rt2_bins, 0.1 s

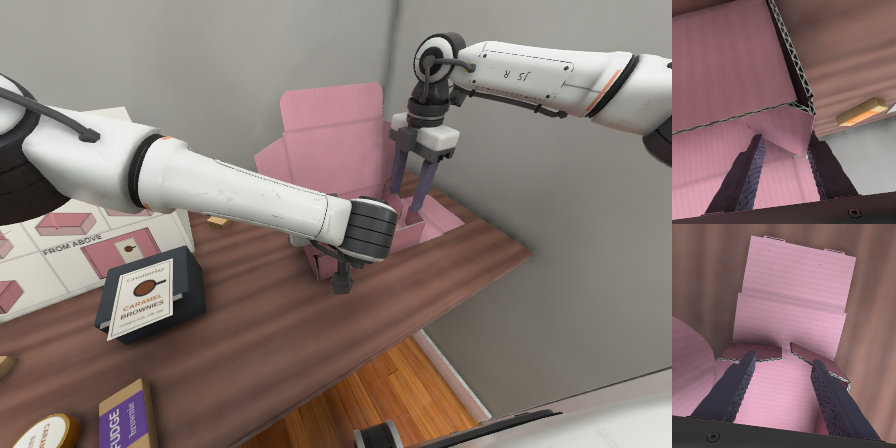R 525 -270 81, -1 -1 -100, -97 -23 1, 65. L 522 -33 65, 80 23 -56, -19 97 13, 46. Base. Head -13 43. Camera 148 -18 388, 71 -16 -68, -22 -97 0

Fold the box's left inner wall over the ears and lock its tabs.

0 129 128 128 128 128 128 120 128 128 132 115 127 126 143 128 128 128 128 128
